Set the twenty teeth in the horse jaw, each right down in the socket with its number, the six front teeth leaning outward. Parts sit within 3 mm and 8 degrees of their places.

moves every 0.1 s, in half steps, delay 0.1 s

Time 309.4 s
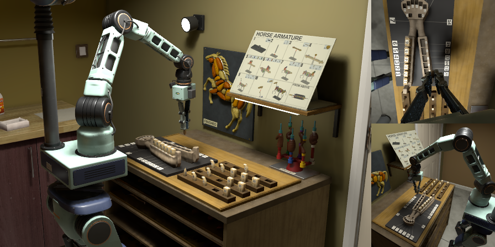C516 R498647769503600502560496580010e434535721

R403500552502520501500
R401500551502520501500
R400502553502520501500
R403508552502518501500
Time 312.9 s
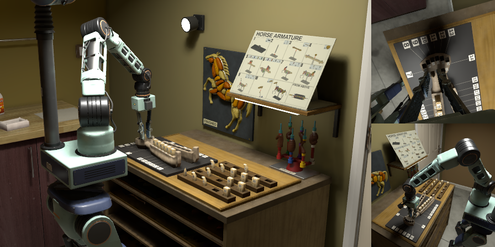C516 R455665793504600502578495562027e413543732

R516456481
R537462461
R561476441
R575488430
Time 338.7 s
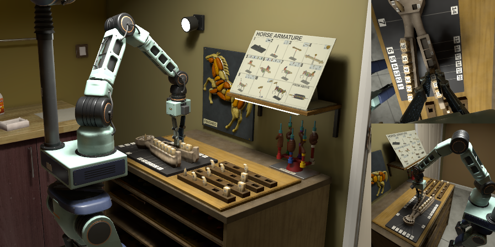C516 R494665764502600501571498570016e438538724

hold
R500504500
hold
hold
R500500500
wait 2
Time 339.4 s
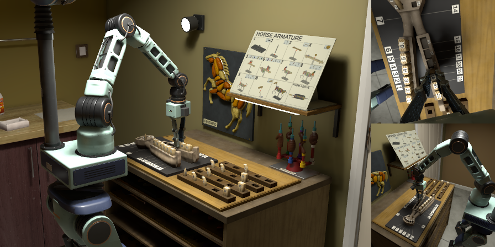C516 R494666764503600502571497571016e438538725

hold
R500500500500500500512
hold
hold
hold
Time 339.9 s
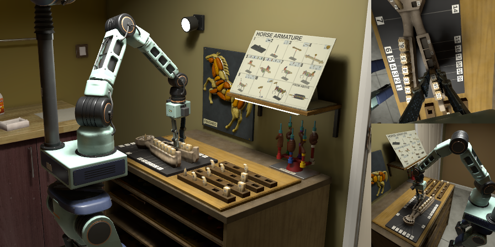C516 R494666764503600502571497571028e438538725

hold
hold
R500488500
R499472497
R503460490
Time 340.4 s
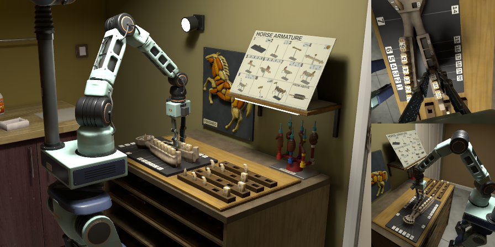C516 R494665764503600502571497571028e438538724

R510458476
R523466444
R537480416499502502500
R544490403499504502500
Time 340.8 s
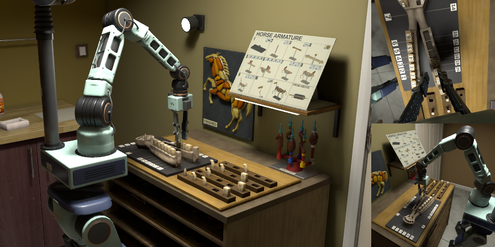C516 R498656755503600502571497571028e437533718

R546496398
R544500399500504500500
R544500397499504502500
R546500398497504501500
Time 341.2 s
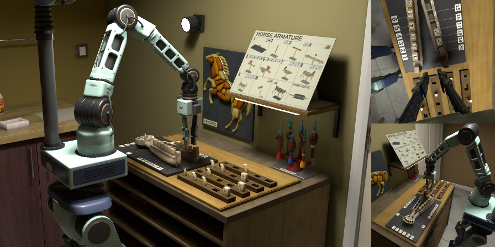C516 R507656733502600502573497568028e442529709

R546500398
R544500399498504499500
R545500395
R546500398499504502500
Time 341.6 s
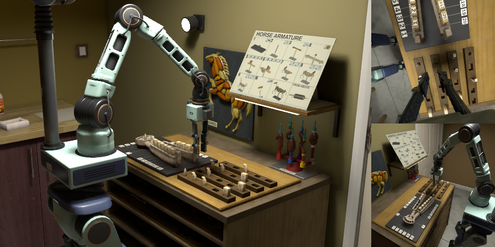C516 R516656713502600501574498567028e448529702

R545500400499504502500
R546500398498504499500
R545500400498504499500
R546502398497504501500
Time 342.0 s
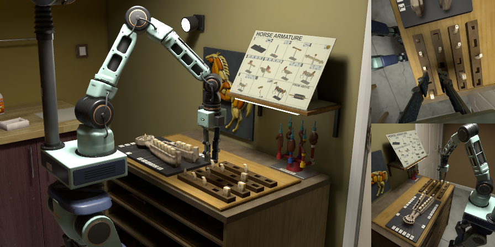C516 R527655687501600501577499564028e457530696

R545506400498504499500
R543520405498504499500
R536534419e557534484
R527548446
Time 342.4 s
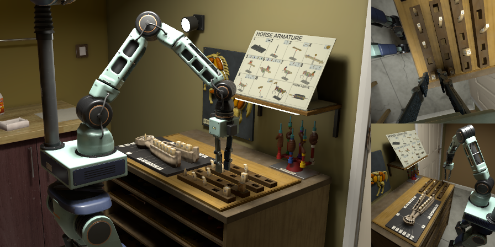C516 R536659665500600500578500562028e468535690

R514552471
R504540488
R501524498
R499512502
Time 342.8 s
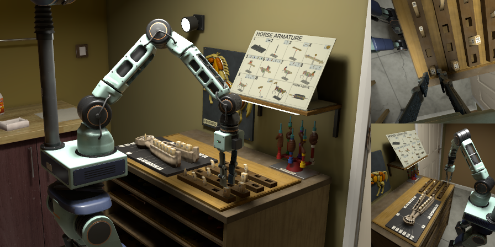C516 R539668659500600500578500562028e478541688

hold
hold
hold
R500516500500502500500
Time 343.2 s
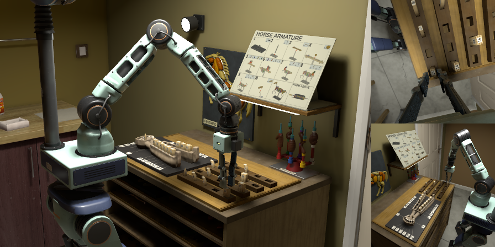C516 R539669660500600500578500562028e478542688

R500532500500504500500
R503534499
R502526501503502499500
R500514500
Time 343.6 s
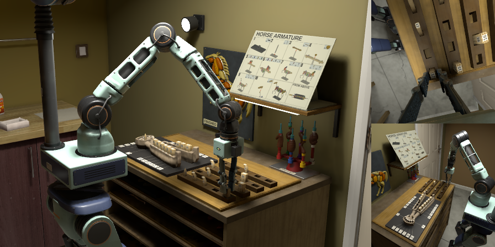C516 R539675660500600500579500561028e481544688

hold
hold
R500500500500500500472
hold
hold
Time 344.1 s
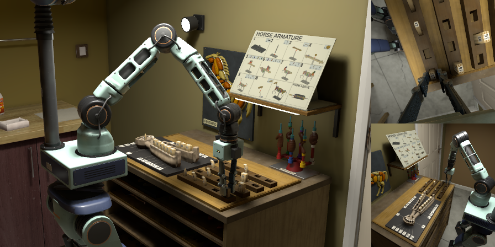C516 R539676660501600501580499560028e482545687

hold
hold
hold
hold
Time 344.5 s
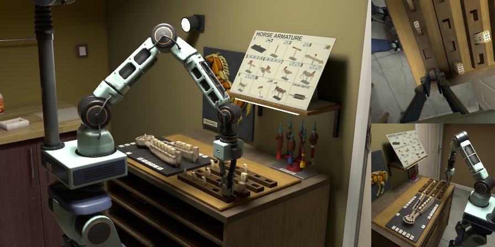C516 R539676660501600501580499560016e482545687

hold
R500486500
R499468502
R498440504
R496416507
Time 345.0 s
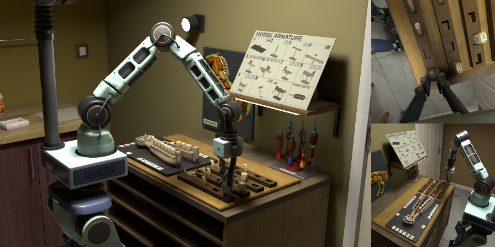C516 R539673660501600501580499560016e480543688

R488406523
R479410543499498502500
R470428565
R461450583499496502500
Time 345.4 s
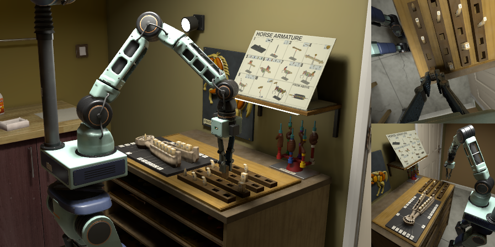C516 R537654665501600501579499561016e468534689

R456474592
R455488596500496500500
R456498599
R453500599501496503500
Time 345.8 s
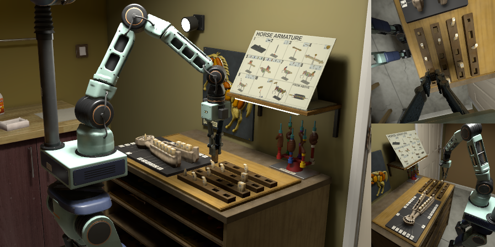C516 R528646685501600500578499563016e454528693

R453500599501496503500
R456500599502496501500
R454502598502496501500e468498524
R454500598500496500500
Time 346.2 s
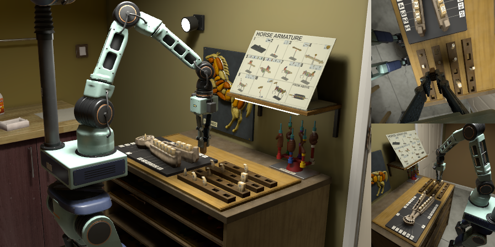C516 R518646707501600500576500565016e446526697

R454500598500496500500
R455500600
R456500599502496501500
R454500598
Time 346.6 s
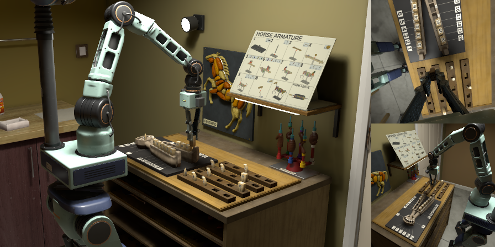C516 R508647729501600500574500567016e440526702

R454500598502496501500
R456500597500496500500
R457504595500496500500
R456510594
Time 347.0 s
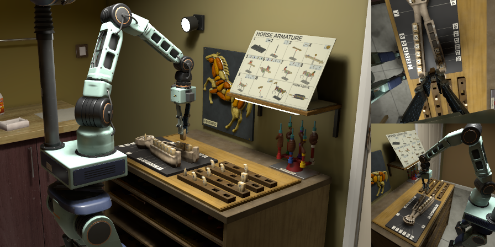C516 R498647750501600500572500569016e436529710

R464522578
R472534560
R487544531
R496550509
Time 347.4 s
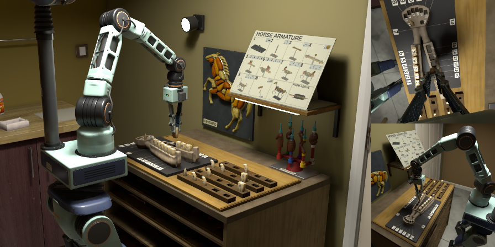C516 R490651768501600499571500570016e434534719

R501540498
R501524498
R500510500
hold
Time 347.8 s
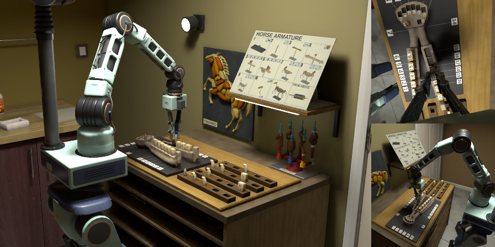C516 R489660769500600500571500570016e436537723

hold
R500506500500498500500
R500512500
R500520500
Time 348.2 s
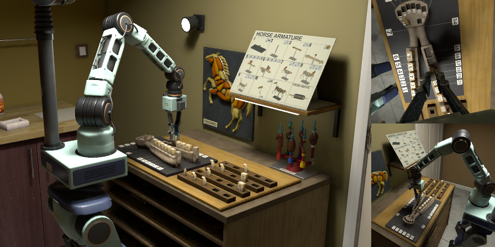C516 R489661769501600500571499571016e436537723

R500524500
R500524500
R500518500
R500510500
